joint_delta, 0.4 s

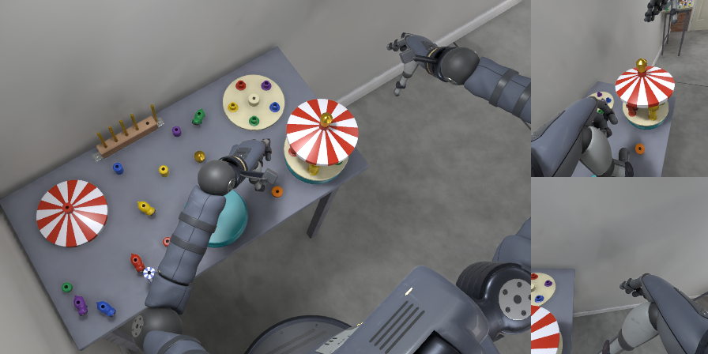R joints 106 73 -118 97 67 -42 68, 593 -421 1077, 13 27 -96, 90 -44 0, 96, tips 15 -12 123, 21 106 124, 4 106 125, -13 107 122, -28 104 102. L joints 42 15 -49 91 52 -67 20, 526 -61 987, -24 -31 -92, -80 60 1, 26, tips 16 -17 109, 17 -73 107, 6 -43 74, -10 -41 66, -21 -39 59. Torso joints 811. Base. Camera 124 202 2216, 30 -19 -94, -45 -89 4

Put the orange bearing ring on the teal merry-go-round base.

Rt500500500r500500500 L450477483459431570521501t500500499i500502499m500500499r500500498l500500500
